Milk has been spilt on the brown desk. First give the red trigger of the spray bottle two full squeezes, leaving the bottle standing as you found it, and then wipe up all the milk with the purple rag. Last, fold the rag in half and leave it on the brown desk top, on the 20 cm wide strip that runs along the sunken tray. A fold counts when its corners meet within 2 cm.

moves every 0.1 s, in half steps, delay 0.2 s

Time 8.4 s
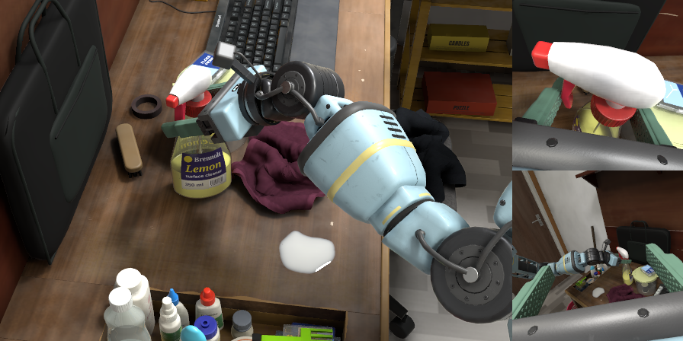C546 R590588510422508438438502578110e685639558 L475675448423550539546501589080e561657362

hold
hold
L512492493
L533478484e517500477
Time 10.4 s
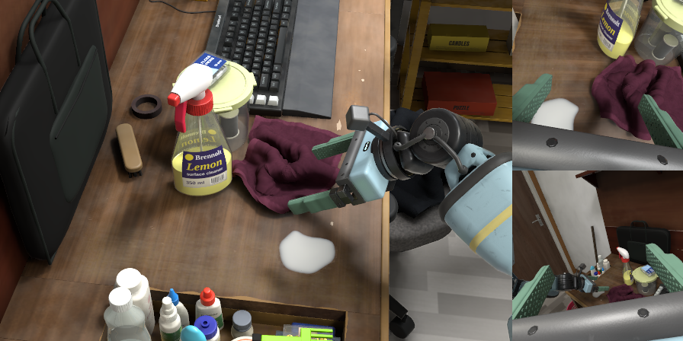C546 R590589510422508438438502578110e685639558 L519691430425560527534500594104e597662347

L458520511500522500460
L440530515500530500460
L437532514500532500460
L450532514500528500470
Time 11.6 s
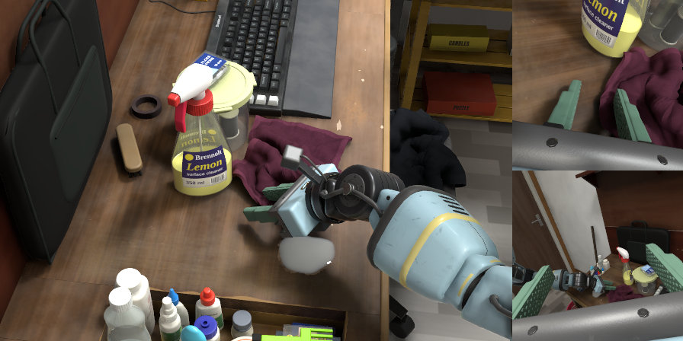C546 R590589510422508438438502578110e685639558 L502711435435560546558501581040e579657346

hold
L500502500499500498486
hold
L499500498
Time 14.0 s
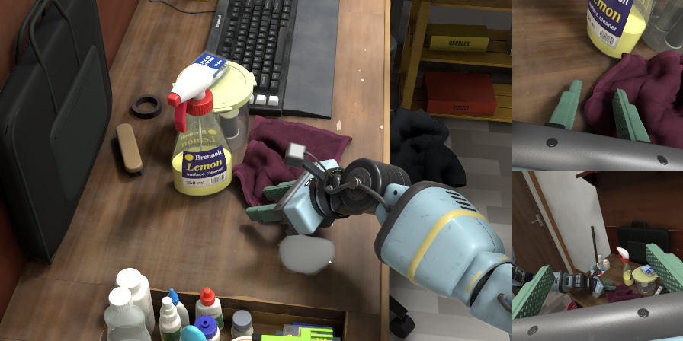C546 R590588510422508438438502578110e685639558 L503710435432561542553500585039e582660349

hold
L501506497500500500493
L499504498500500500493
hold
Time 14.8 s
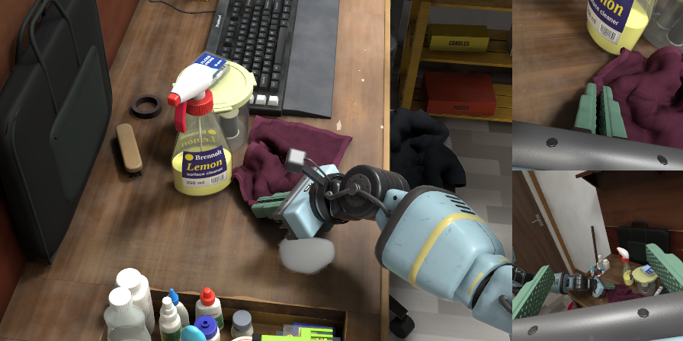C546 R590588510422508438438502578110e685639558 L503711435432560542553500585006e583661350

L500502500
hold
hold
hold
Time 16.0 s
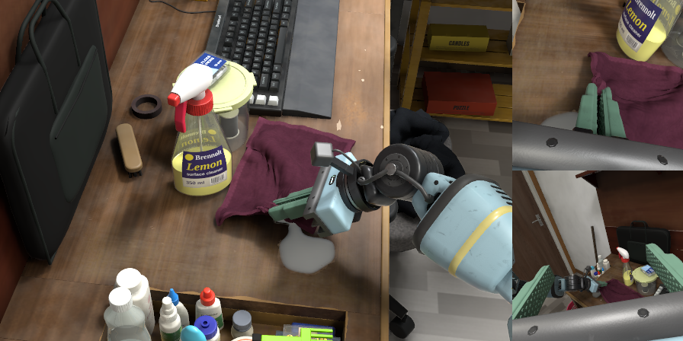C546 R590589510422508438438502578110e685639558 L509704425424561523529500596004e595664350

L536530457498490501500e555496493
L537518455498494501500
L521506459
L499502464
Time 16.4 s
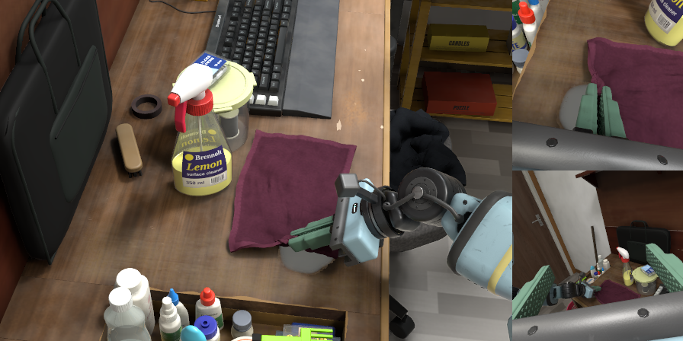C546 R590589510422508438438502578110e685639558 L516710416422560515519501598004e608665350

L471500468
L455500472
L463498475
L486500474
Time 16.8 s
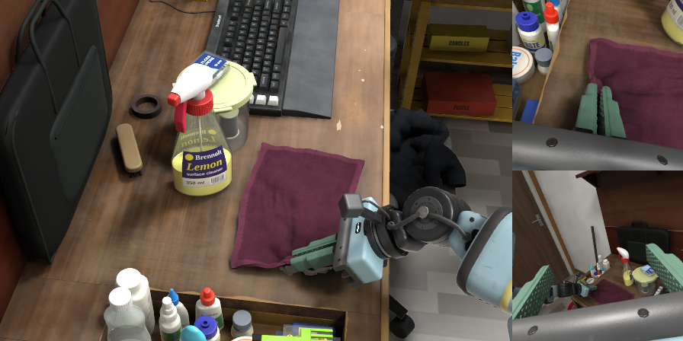C546 R590588510422508438438502578110e685639558 L514710408421560515519501598004e610661345

L513500470
L529500470
L519500476
L494500481e503494494
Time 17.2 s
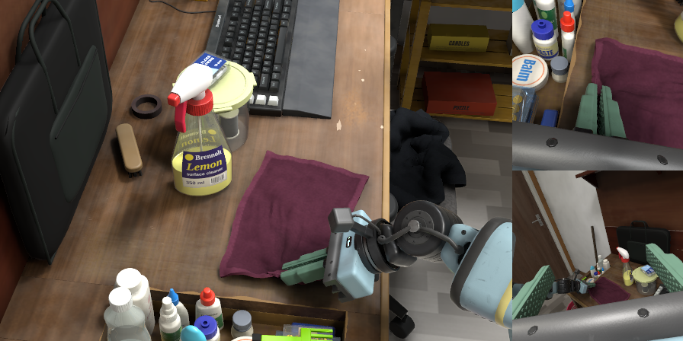C546 R590588510422508438438502578110e685639558 L513710402421560515519501598004e607658341

L470500487e480498497
L462498489e469498497
L482498487e485496494
L508500486e511492492
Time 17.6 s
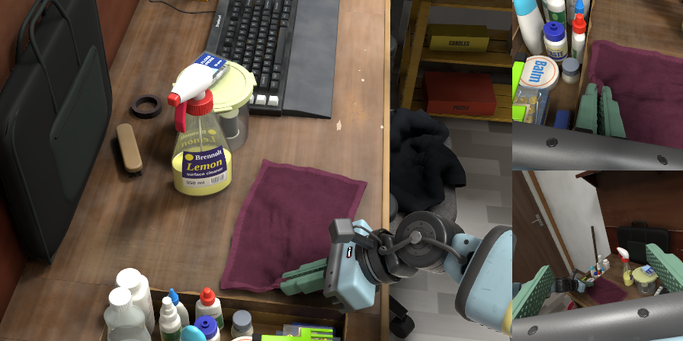C546 R590588510422508438438502578110e685639558 L510710398421560515519501598004e608656339

L526498486e527490492
L528498485e529490491
L500496488e503494494
L473490492e476496493
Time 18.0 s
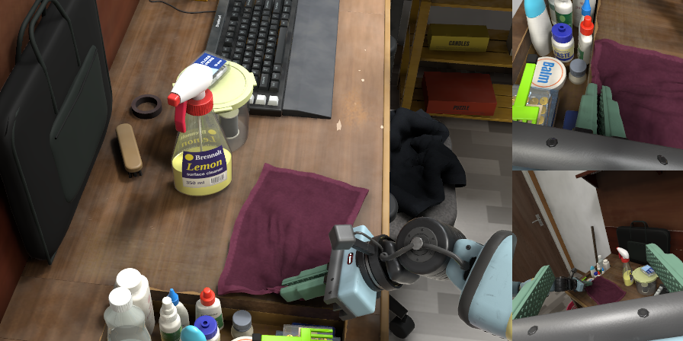C546 R590588510422508438438502578110e685639558 L512710395421560515519501598004e608654337

L470478487e471484484
L485464481e484474475
L498446488e492470473
L505440502e494474476
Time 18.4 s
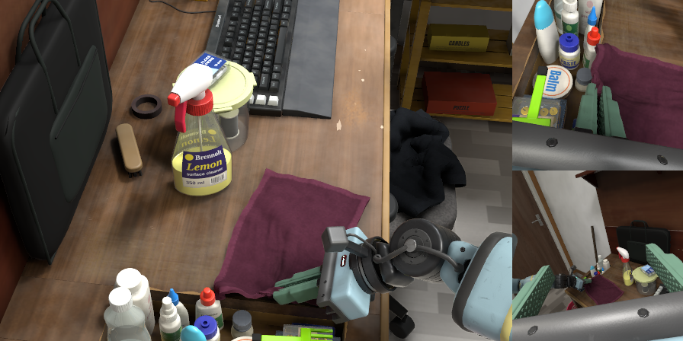C546 R590588510422508438438502578110e685639558 L508707393421560515519501598004e606652334

L506434531e485490493
L508432560e473508508
L508436578e463526525
L510446586e460540540
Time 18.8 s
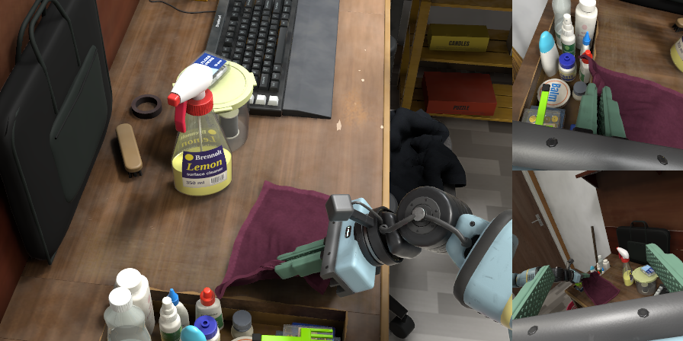C546 R590588510422508438438502578110e685639558 L509693396421560515519501598004e603647330

L514458593e460550556
L519468597e462558569
L521472600e467560582
L521478596
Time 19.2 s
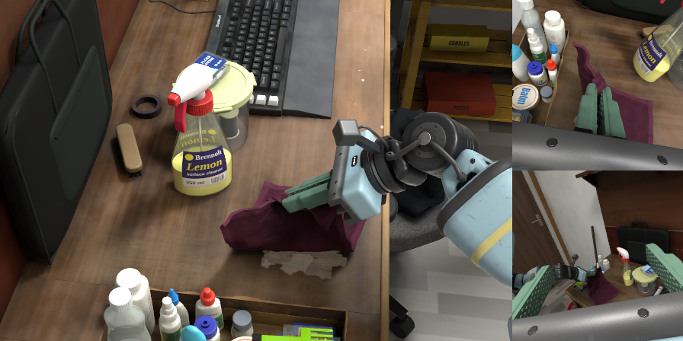C546 R590588510422508438438502578110e685639558 L512682415421560514519501598004e595654338

L513484561
hold
L500500500502500499500
hold
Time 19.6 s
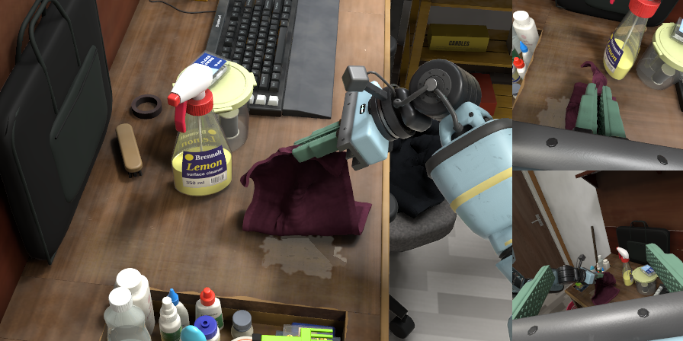C546 R590589510422508438438502578110e685639558 L516678431421560514519501598004e589665354

hold
hold
hold
hold
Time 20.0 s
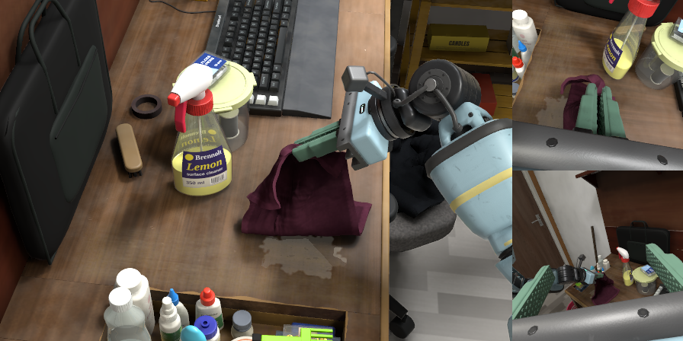C546 R590588510422508438438502578110e685639558 L516678431422560515519500598004e589665354

hold
hold
hold
hold
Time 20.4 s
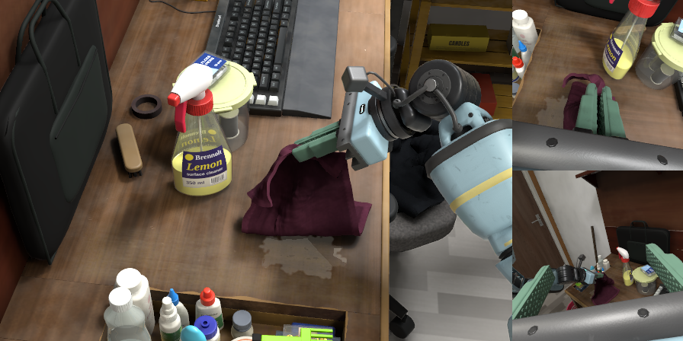C546 R590588510422508438438502578110e685639558 L516678431422560515519500598004e589665354

hold
hold
hold
hold
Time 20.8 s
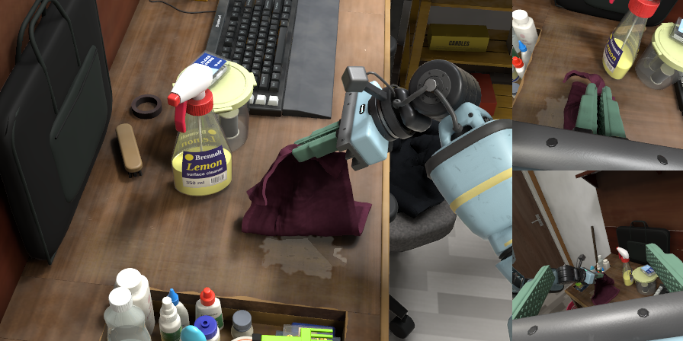C546 R590588510422508438438502578110e685639558 L516678431422560515519500598004e589665354

hold
hold
hold
hold
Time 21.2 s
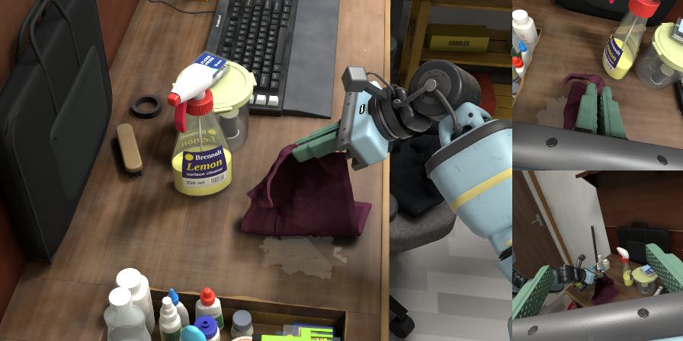C546 R590588510422508438438502578110e685639558 L516678431422560515519500598004e589665354

hold
hold
hold
hold
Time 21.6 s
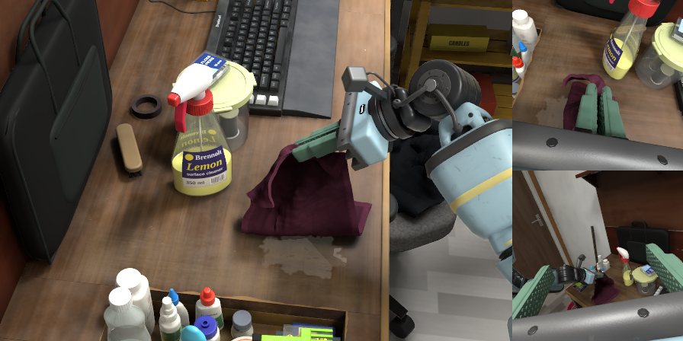C546 R590588510422508438438502578110e685639558 L516678431422560515519500598004e589665354

hold
hold
hold
hold
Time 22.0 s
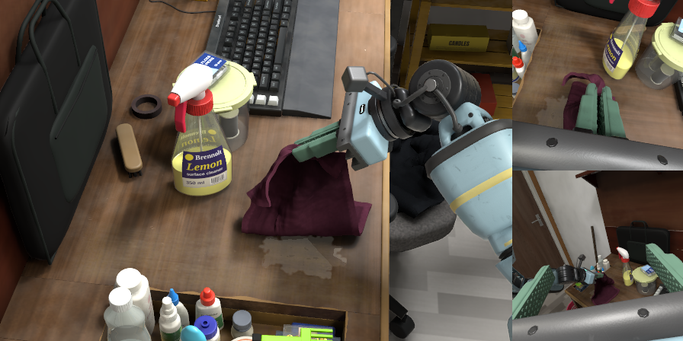C546 R590588510422508438438502578110e685639558 L516678431422560515519500598004e589665354

L493500458
L484500417
L483500402e527440412
L484504408500502500500e532438421
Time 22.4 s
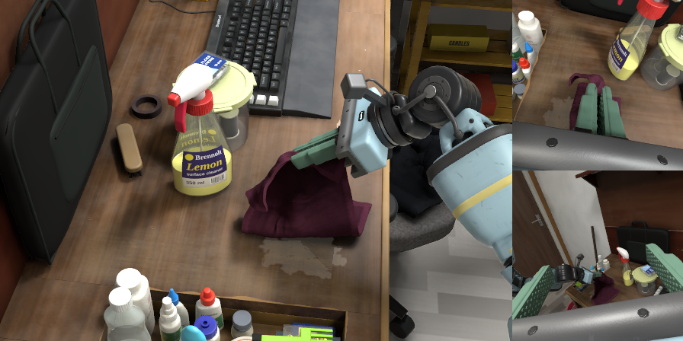C546 R590589510422508438438502578110e685639558 L515678425422560515519500598004e590663350

L486510416498506501500e533434427
L487516423498510501500e532434437
L488522429500514500500e531434444
L490524432500516500500
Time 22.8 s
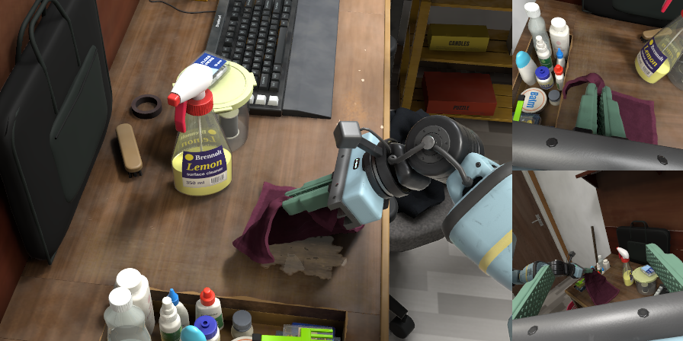C546 R590588510422508438438502578110e685639558 L511680406422560518523501597004e596649333

L491524434500516500500
L492524440500516500500
L495516462
L498506488500504500500
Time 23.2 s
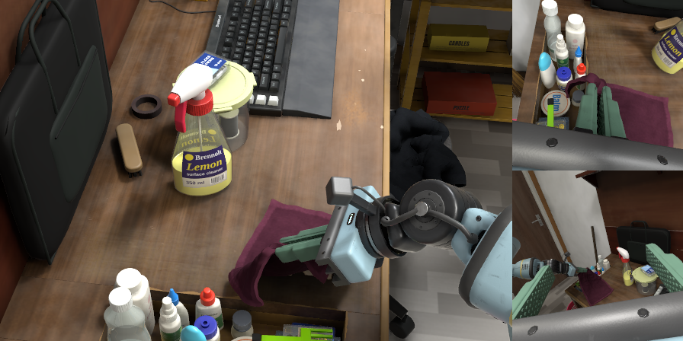C546 R590588510422508438438502578110e685639558 L509685391425560527534500594004e601634322

L500500500
hold
hold
hold
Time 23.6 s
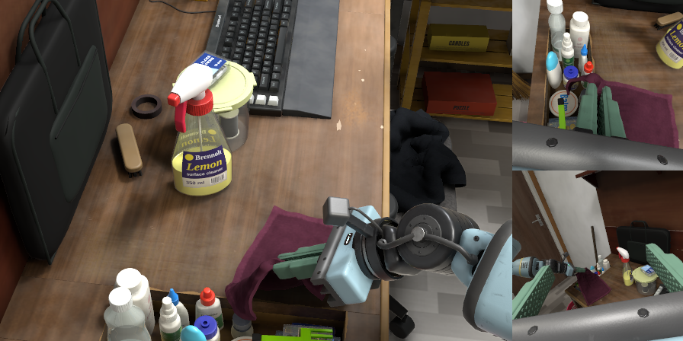C546 R590589510422508438438502578110e685639558 L509687388426560529537500593004e601629319

hold
hold
L500500500
hold
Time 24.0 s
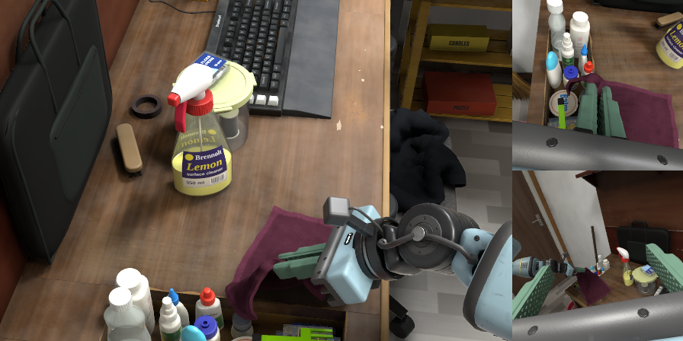C546 R590588510422508438438502578110e685639558 L509687388426560529537500593004e601629319

hold
hold
L511500524503514505500
L519498547506526511500
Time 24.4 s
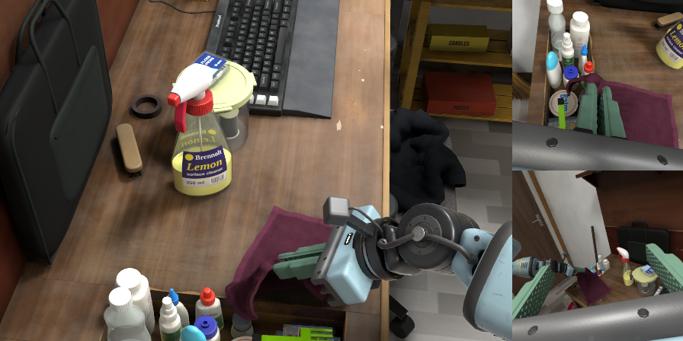C546 R590588510422508438438502578110e685639558 L509687388426560529537500593004e601629319

L524500555507532512500
L524506555506534511500
L524520555503532505500
L522532556500532500500
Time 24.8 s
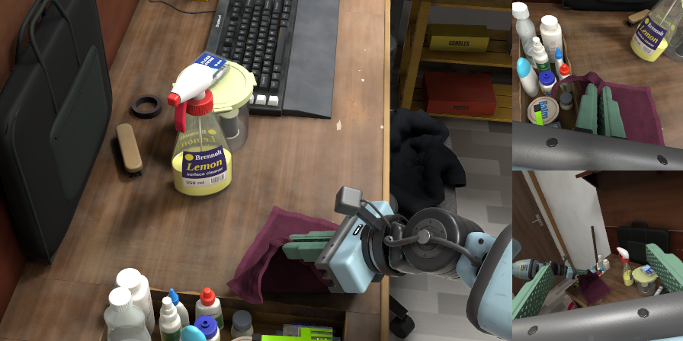C546 R590588510422508438438502578110e685639558 L513687397428554545553500585004e601630319

L521540555497526495500
L521542550492518490500
L521542548490512490500e452516517
L519540542490508490500
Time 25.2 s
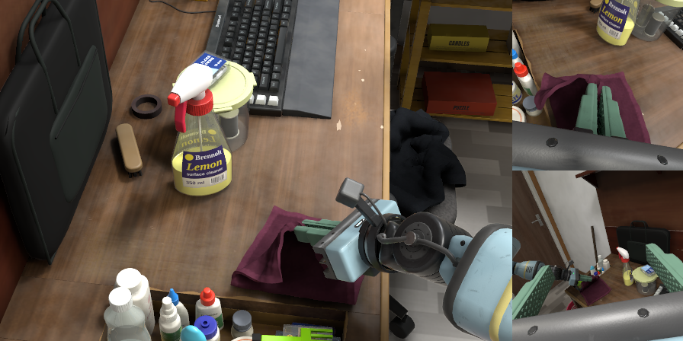C546 R590588510422508438438502578110e685639558 L517694409439555558569500572004e593630320

L510526526493504492500
hold
hold
hold
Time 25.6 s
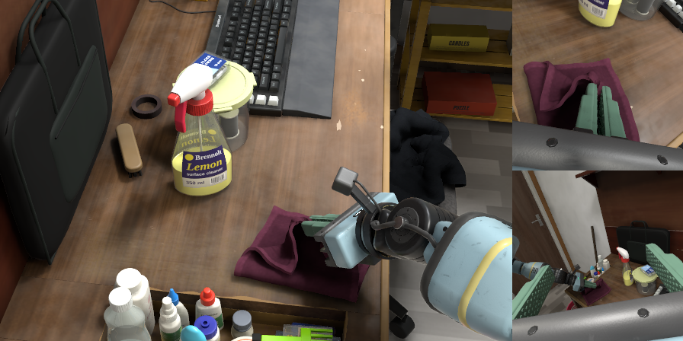C546 R590588510422508438438502578110e685639558 L520701416446562557572500569004e585634324

hold
hold
hold
L503500501499486498500
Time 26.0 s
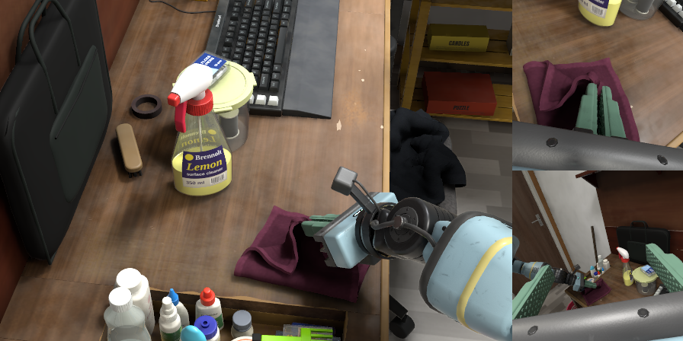C546 R590588510422508438438502578110e685639558 L520700416446562557572500569004e584633324

L504500503496472497500
L502500504496468497500
L501500502498468496500
L501500502498468496500
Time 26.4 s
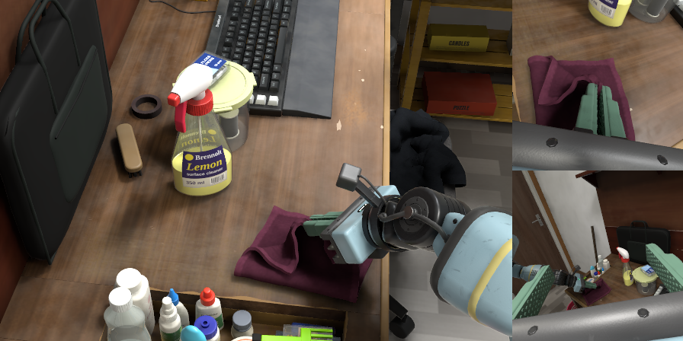C546 R590588510422508438438502578110e685639558 L521700417440563549563500578004e589638326

L504502503498466496500
L504514503497466495500e546562555
L503528505497466495500e544564563
L504536507497468495500e537560567
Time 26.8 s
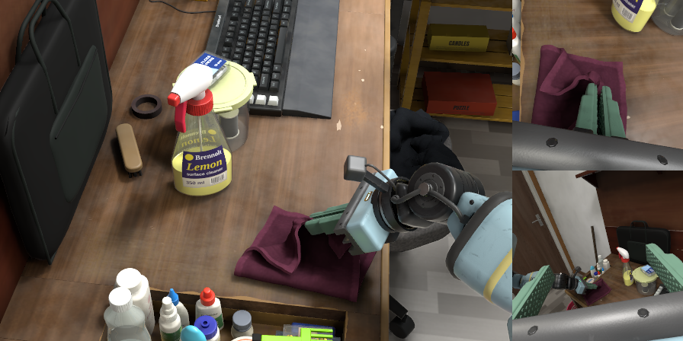C546 R590588510422508438438502578110e685639558 L521701417432566532542500591004e597650333

L505536509497470495522e530550563
L505520509498480496500e518532545
L505506509e507514521
L504500507e501504506
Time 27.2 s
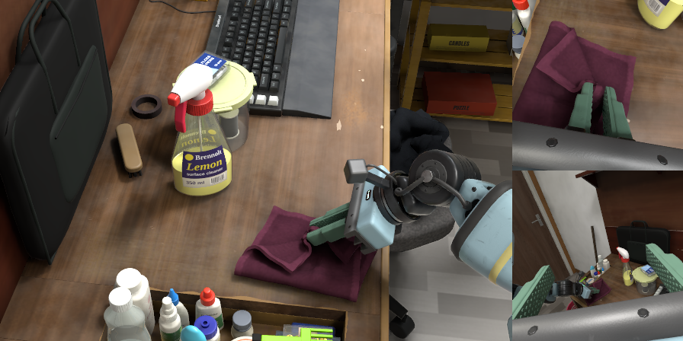C546 R590588510422508438438502578110e685639558 L522708419429569515521500598021e605662346

L502492508e497500504
L505468504500504500500e494494489
L509442500500510500540e492482473
L519432480503516505540
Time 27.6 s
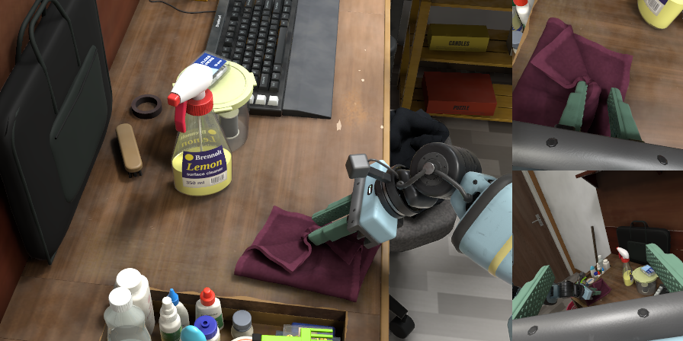C546 R590588510422508438438502578110e685639558 L523706421429569514520500598026e606664349

L529434461504520511537
L536436449503522514500
L535440451506522515500
L523462471505514509500
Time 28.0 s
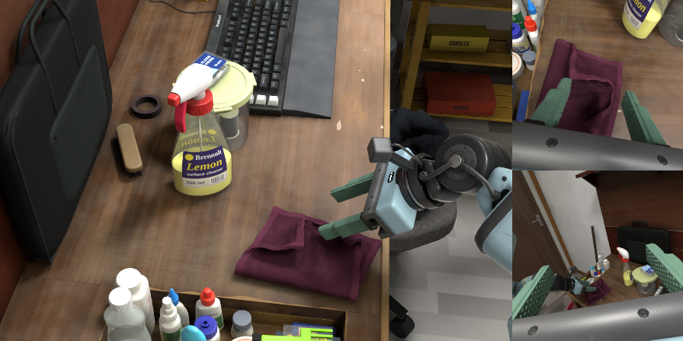C546 R590588510422508438438502578110e685639558 L528692415428565524532500595069e607655338

L509486491502506504500
hold
hold
hold
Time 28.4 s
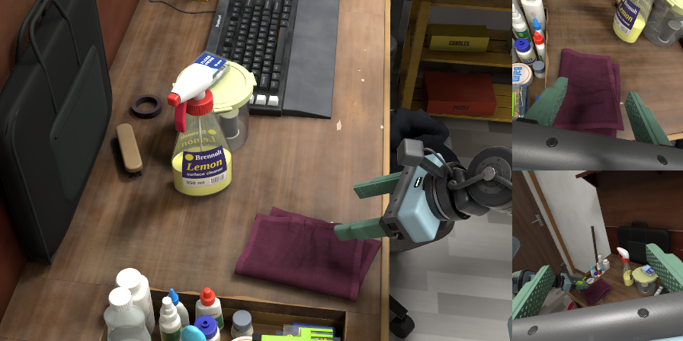C546 R590589510422508438438502578110e685639558 L532685410427560532540500592070e612642327

hold
L486522519499494498463
L471542539498488496500e477570554
L464548547497486495500e476578568
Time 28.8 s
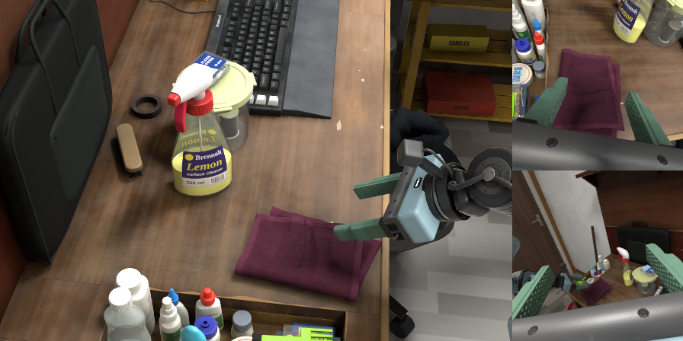C546 R590588510422508438438502578110e685639558 L531686410427560532540500592070e612642327

L468546545497488495500e476568568
L472546540498490496500
L475546534498492496500
L482544521501494497500
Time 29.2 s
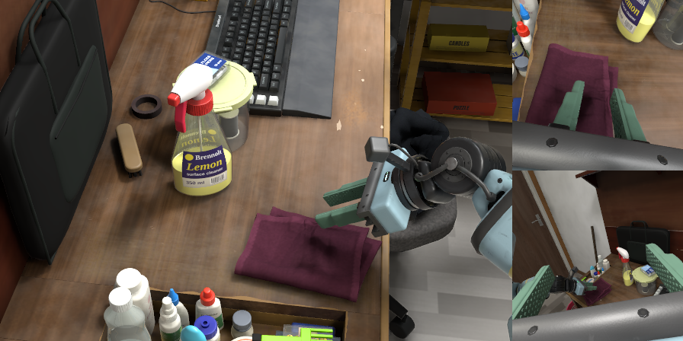C546 R590589510422508438438502578110e685639558 L524696420426563524531501595033e607657340

L490544508
L495544503
L495540503500500500489
L496524500
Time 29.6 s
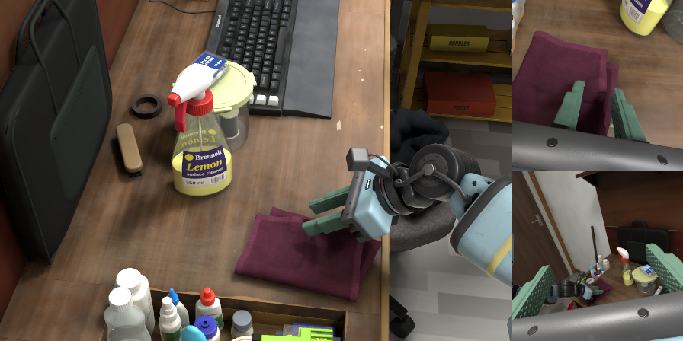C546 R590588510422508438438502578110e685639558 L521706424426564521527500596033e605663348

L497506499500500500484
L499500498
L498502496500500500494
L497500495500500500494
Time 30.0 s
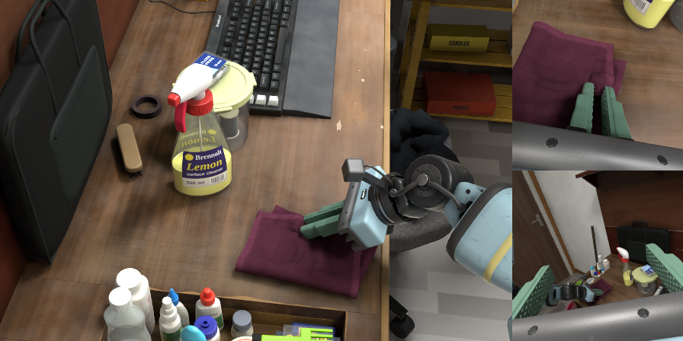C546 R590588510422508438438502578110e685639558 L520710424426564521527500596012e605664350

L499498494
L499498494
hold
L499500498499500498490
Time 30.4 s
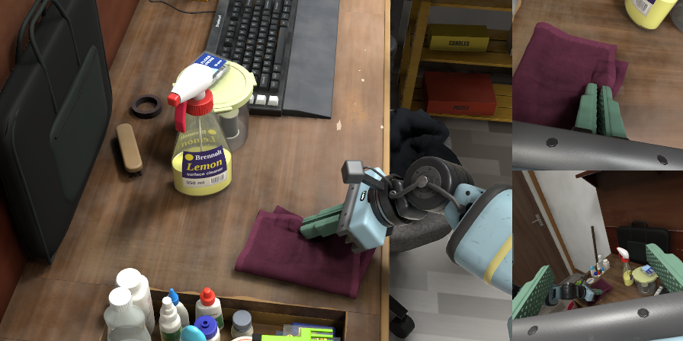C546 R590588510422508438438502578110e685639558 L520710423426564521527500596005e605664349

hold
hold
hold
hold
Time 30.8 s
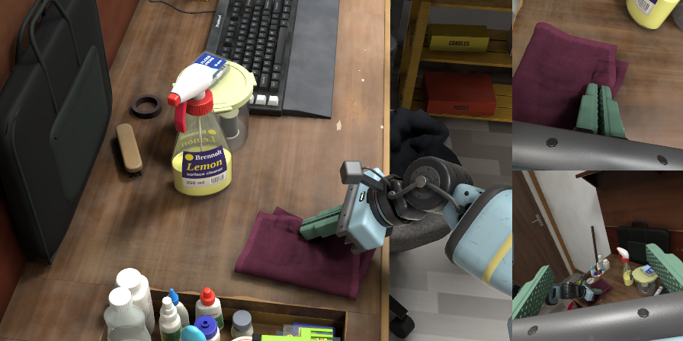C546 R590588510422508438438502578110e685639558 L519710423427565521527500596004e604664349

hold
L498484492500502500500e500492488
L497470481500506500500
L501466477500508500500
